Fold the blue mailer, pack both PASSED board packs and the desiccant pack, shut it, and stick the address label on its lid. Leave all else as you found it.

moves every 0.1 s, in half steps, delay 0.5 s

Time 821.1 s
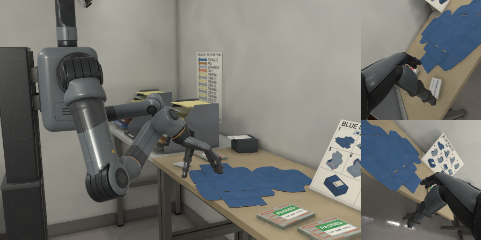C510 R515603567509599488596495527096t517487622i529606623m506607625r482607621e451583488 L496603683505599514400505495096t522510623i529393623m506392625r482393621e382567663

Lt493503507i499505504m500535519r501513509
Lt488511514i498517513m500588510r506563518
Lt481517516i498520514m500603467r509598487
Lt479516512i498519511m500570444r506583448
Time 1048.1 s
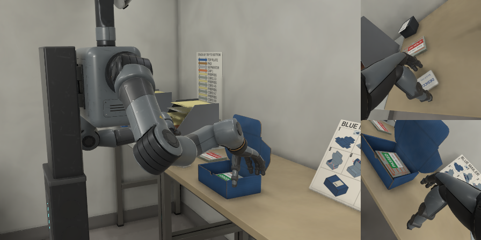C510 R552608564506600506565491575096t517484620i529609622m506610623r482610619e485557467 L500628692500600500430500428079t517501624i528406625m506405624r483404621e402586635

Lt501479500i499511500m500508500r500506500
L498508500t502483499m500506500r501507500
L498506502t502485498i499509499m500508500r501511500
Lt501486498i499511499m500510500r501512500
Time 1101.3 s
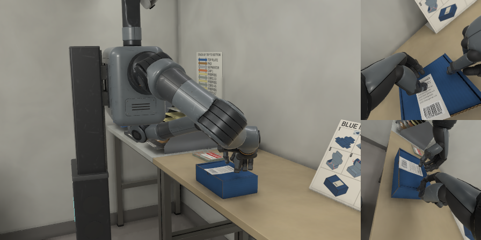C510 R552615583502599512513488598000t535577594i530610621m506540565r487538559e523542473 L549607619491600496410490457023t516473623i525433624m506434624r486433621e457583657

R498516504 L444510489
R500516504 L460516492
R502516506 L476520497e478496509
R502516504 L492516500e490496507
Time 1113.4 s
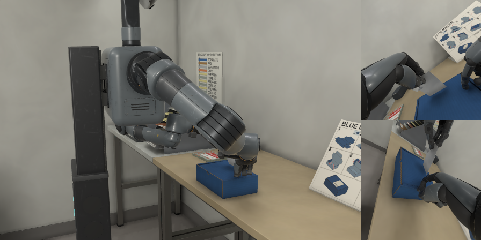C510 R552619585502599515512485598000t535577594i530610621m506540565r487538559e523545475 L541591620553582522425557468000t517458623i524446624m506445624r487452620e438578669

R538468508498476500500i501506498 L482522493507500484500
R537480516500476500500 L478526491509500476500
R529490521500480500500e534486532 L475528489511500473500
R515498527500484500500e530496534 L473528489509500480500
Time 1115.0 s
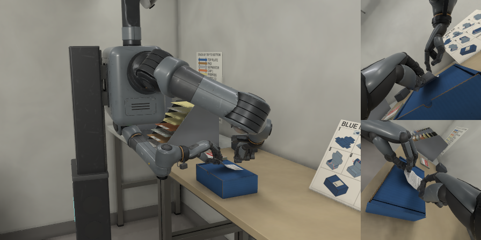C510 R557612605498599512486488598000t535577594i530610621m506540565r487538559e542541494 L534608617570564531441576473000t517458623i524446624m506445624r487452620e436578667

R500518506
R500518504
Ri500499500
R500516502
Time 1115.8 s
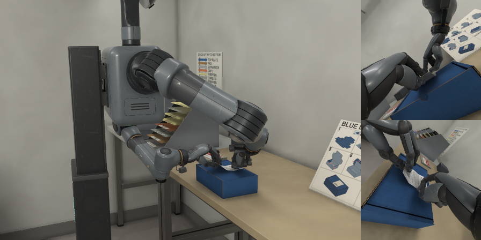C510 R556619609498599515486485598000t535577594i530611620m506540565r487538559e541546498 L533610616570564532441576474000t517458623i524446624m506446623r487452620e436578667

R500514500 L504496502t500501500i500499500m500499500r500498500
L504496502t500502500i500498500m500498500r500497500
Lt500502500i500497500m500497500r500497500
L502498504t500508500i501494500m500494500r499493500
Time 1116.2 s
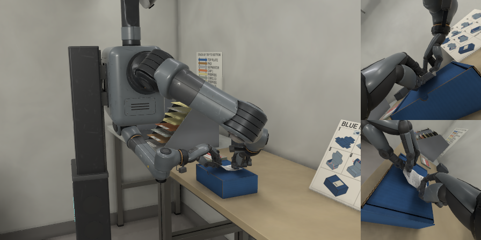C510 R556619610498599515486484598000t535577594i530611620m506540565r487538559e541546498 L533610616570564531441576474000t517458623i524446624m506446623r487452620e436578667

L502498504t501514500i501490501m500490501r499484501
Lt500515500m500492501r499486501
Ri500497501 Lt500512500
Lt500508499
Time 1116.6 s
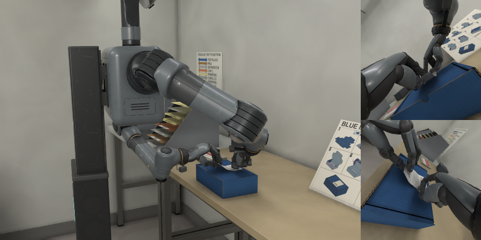C510 R556619610498599516486484598000t535577594i530611620m506540565r487538559e541546498 L533609616570564531441576473000t516460623i524445624m506445623r487450620e436578667

Lm500499500r500499500
Lt499503500
Lt499501500
Ri500497502 Lt499499501
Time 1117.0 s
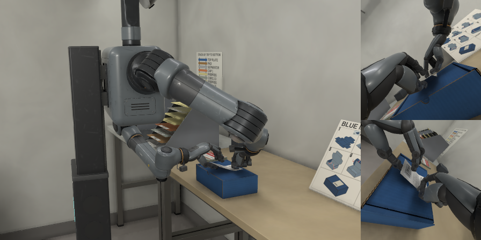C510 R556619610498599516486484598000t535577594i530611620m506540565r487538559e541546498 L534609617570564532441576473020t517472623i525436625m506436624r486437621e436578667

L496500498t499498500
Ri500496502 L494498498t499497500
Ri500497501 L490498498t500496500
Ri500496501 L488500497
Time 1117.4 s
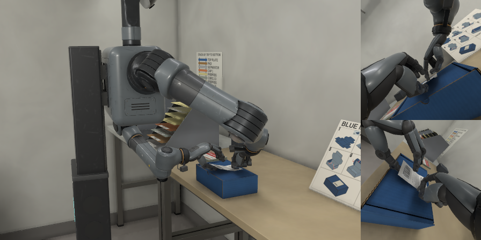C510 R556619610498599516486484598000t535577594i530610620m506540565r487538559e541546498 L534609617570564532441577474027t518478623i525434625m506434624r486434621e436578667

Ri500497501 L486500495
L482500493
L480498493
L480498495
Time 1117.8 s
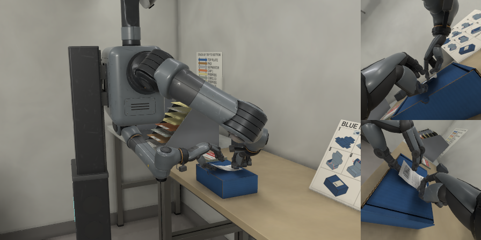C510 R556619610498599516486484598000t535577594i530610621m506540565r487538559e541546498 L533609616570564531441577474026t516477623i525434625m506434624r486434621e436578667

L486498497
L494500500
hold
Ri500496501
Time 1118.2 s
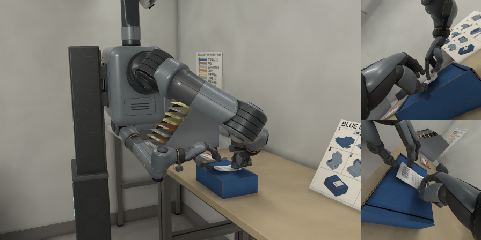C510 R556619610498599516486484598000t535577594i530610621m506540565r487538559e541546498 L529608614570565531441576473023t517473623i525434625m506434624r486434621e434578666

hold
R500510498 L502494500496500508500
R500504494 L502482500489500523500e492496504
R502496492i499495502 L500474500484500535500e488496501
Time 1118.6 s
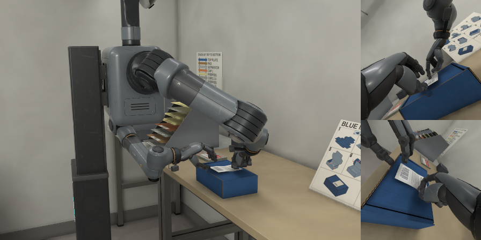C510 R556619610498599516486484598000t535577594i530610620m506540565r487538559e541546498 L526608613570564531441576473023t517473623i525434625m506434624r486434621e432578666

R502488492 L502472500482498539500e486502491
R500480494 L506474502482498539500e493508482
R500476496i500499501 L512480505482498539500e503512478
R501472486498504500500i500503499 L522486507482498539500e519516473
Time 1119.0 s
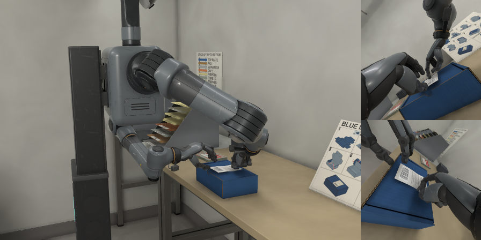C510 R556619610498599515486485598000t535577594i530610620m506540565r487538559e541546498 L526607613568566531440575473023t517473623i525434625m506434624r486434621e431578666

R498472464500510500500i500504499 L531494512482498539500e534520470
R495480440500516500500 L541500514482498539500e546524468
R490490421500524500500 L547506516482498539500e560522467
R486498417500528500500 L557512519482498537500e572518470
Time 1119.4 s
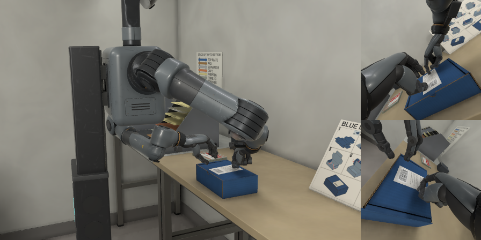C510 R556616608498599513486487598000t535577594i529606622m506540565r487538559e541545497 L526603613546586521422551464023t517473623i525434625m506434624r486433621e429578665

R488506425500524500500 L567520521482498533500
R491516445500518502500 L569524521487498525500
R495524472 L561524519493500512500
R497522488500502500500 L543518514
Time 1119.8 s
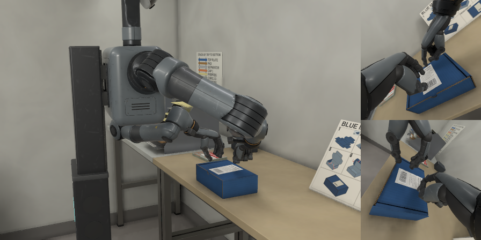C510 R556611603499599512492488599000t535577594i529609621m506540565r487538559e538541489 L530602615522597510412524459023t517473623i525434625m506434624r486433621e436582658

R498512496 L518508507
L502502500
hold
hold
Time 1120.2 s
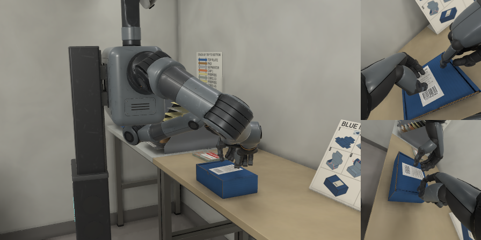C510 R553611586502599512510488599000t535577594i530610621m506540565r487538559e527539475 L543605618495600497410495456023t517473623i525434625m506434624r486433621e451585652

hold
R500514500 L502516500
R500526502 L504530498
R500526504 L502534500
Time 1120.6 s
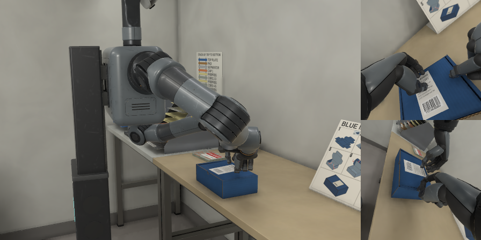C510 R552615584502599512512487598000t535577594i530610621m506540565r487538559e525540474 L550608620492600496410491457023t517473623i525434625m506434624r486433621e455585652

R502522506 L496528502
R502516506 L474516493500500500500
R500518504 L449514479i500499500
L435514471e454502500
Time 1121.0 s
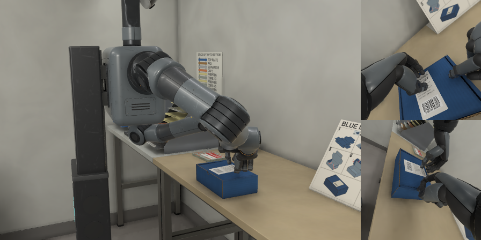C510 R552616584502599512512488599000t535577594i530610621m506540565r487538559e525541474 L550609620492600496410491457023t517473623i525434625m506434624r486433621e455585652

Ri500500499 L431512469
Ri500501499 L431512469
L439510475i500504500
L454502496
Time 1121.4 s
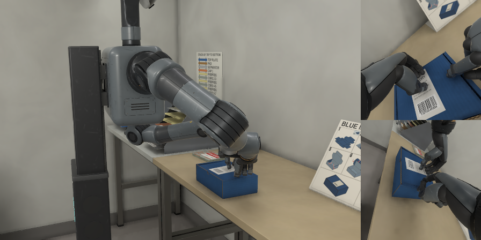C510 R552619585502599514512486598000t535577594i529610621m506540565r487538559e525543476 L550613620494600496410493456023t517473623i525434625m506434624r486433621e452585652

L471496517i500503500
L487502527
Ri500500501 L499510530i500499500
L525510529
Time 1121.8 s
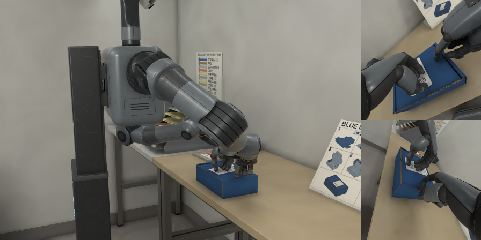C510 R552619585502599516512484598000t535577594i530610620m506540565r487538559e525544475 L535614613494600496410493456024t517473623i525432625m506434624r486433621e442585651

Ri500498501 L550506533e539502512
R502514502492502502500i500499501 L566506535i500495501m500499501
L570506538i501493501m500498501
L566508535i501492502
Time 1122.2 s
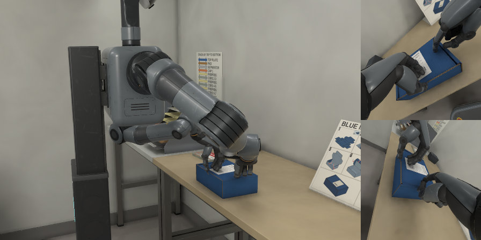C510 R552619585502599516512484598000t535577594i530610620m506540565r487538559e525544475 L528614614493600496410492456022t517473623i525435625m506434624r486433621e435584653

L558506533i501490503m500496502
L537502530i501490503
L511498527i501489503m500496502
L494506532m500497501
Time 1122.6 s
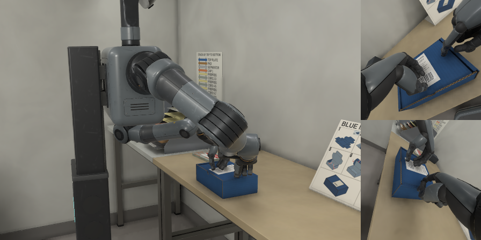C510 R552619585502599516512484598000t535577594i530610620m506540565r487538559e525544476 L536614620493600496410492457020t517473623i525439623m506435623r486433621e441584656

L486514533m500499500
L467516512m500501499
Ri500499500 L447516487m500502499e456496504
L433518473i500502499
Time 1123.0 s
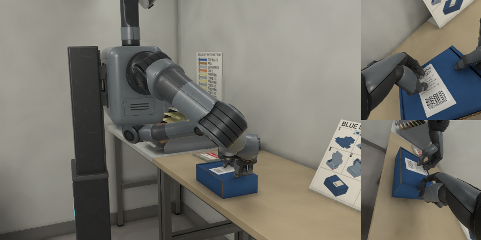C510 R552619585502599516512484598000t535577594i530611621m506540565r487538559e525544475 L547613626493600496410492457021t517473623i525436624m506434624r486433621e449584656

Ri500499500 L429518468i499507499
L431516469i499509499
L439514471i499510499
L463512484i499509499
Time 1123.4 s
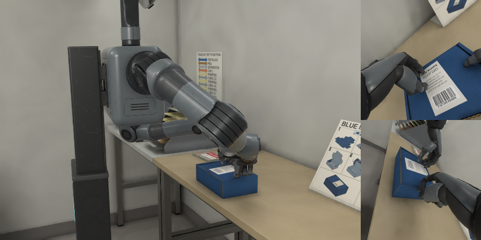C510 R552619585502599516512484598000t535577594i530611621m506540565r487538559e525544475 L544613630494600496410493457027t517473623i526427626m506432625r486433621e444583658

Ri500498501 L486510495i499508498
hold
hold
R500494498 L502474508t500503500i500497500m500496500r500496500
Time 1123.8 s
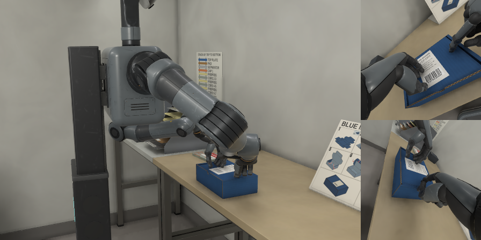C510 R552619585502599516512484598000t535577594i530611620m506540565r487538559e525544475 L532613625495600496410494456027t517473623i526425626m506433624r486433621e433582658

R502472494i500498501 L505442518500500500500t500509500i501489501m500490500r499490500
R508452490498504498500 L512434543504500492500t500514500i502483501m500485500r499486500e507492522
R515444483504508498500i500501500 L515446567511498483500t500517500i502481501m500485500r499485500e488480539
R523446475510514497500 L516456581515498475500t500518500i502481500m500483500r498483500e468470544
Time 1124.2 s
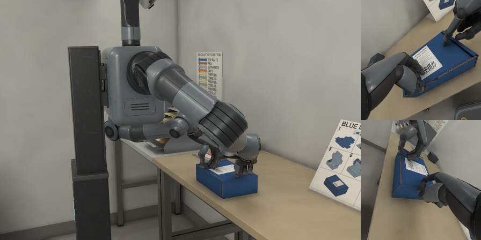C510 R552619585502599516512484598000t535577594i530610620m506540565r487538559e525544475 L525614622493600496410492456022t517473623i525436624m506434624r486433621e429582657

R531450472514520497500 L516466587515498471500t500519500i502484500m500482500r498483500e454462542
R540456470518522497500 L518472591516498469500t500515500i501485500m500481500r498481500e448458539
R540460470518522495500 L518476589516496469500t500514499i501488500m500485500r499484500e450460532
R537466472516520495500 L518478581515496471500t500510498m500490500
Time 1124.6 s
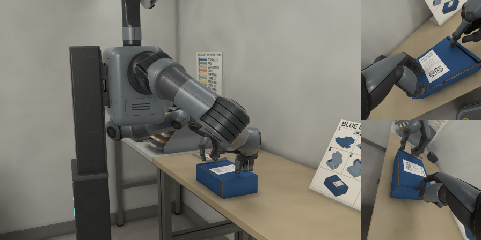C510 R553615584502599514513486598000t535577594i529609621m506540565r487538559e525540473 L526606625494600496410493456033t517479623i526430624m506427624r485427621e431581659

R529474477512516497500 L515480569515498475500i501494499
R517486487508508498500 L508488538509500484500
R506496494
L500502502
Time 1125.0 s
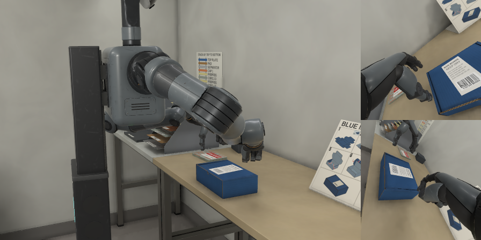C510 R560602579507597524526475593000t535577594i530610621m506540565r487538559e519533467 L531596646516598508412518456083t517503624i528404625m506403625r483403622e422574668

hold
hold
Rt500494508m500499504r500500501
Rt497473523i500498502m500501523r501497514
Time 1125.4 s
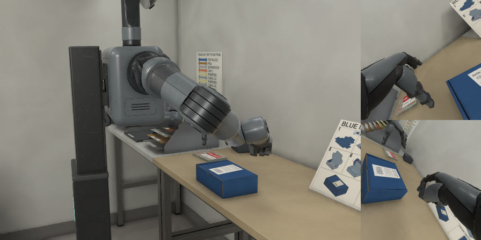C510 R566596574512594532535466587000t535577594i530610621m506540565r487538559e513532463 L535592660533593517418537457096t516513622i529395624m506393625r482393621e415568672

Rt490436531i500496503m500527552r500510545
Rt486425521m500560553r497547560
Rt485439506m500558535r495564547
Rt490464496r495559518
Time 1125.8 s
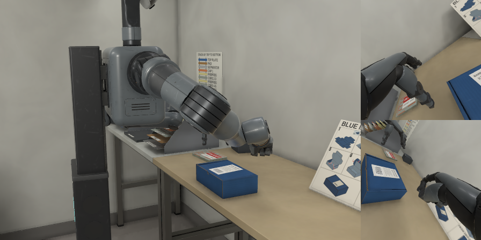C510 R566596574512594532535466587000t535577595i530610621m506540565r487538559e512532463 L535592661533593517418538457096t516513622i529395624m506393625r482393621e414567672

Rt494483496m500519500r497531500
Rm500511499r499514497
hold
hold
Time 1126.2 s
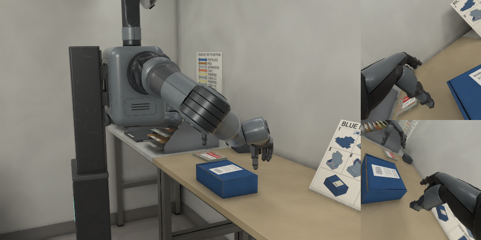C510 R566597574512594532535466587044t528524626i529607623m506562616r487545604e512532463 L535592661533593517418537457096t516513622i529395624m506393625r482393621e414567672

hold
hold
hold
hold
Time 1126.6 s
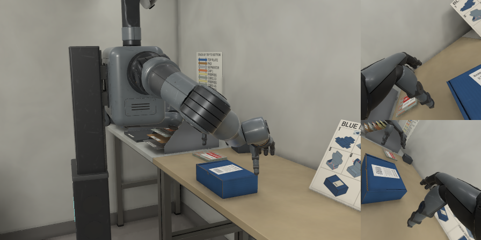C510 R566596574512594532535466587096t517488622i529606623m506606625r482605621e512532463 L535592661533593517418537457096t516513622i529395624m506393625r482393621e414568672

hold
hold
hold
hold
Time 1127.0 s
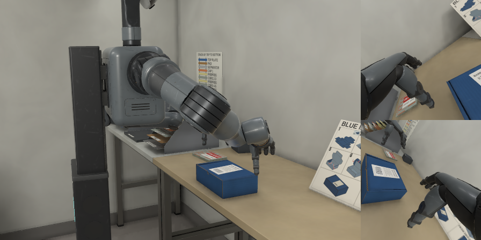C510 R566596574512594532535466587096t517487622i529606623m506607625r482607621e512532463 L535592661533593517418537457096t516513622i529395624m506393625r482393621e414568672

hold
hold
hold
hold
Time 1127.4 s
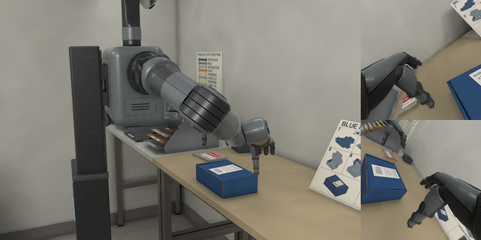C510 R566597574512594532535466587096t517487622i529606623m506607625r482607621e512532463 L535592660533593517418537457096t516513622i529395624m506393625r482393621e414568672

done
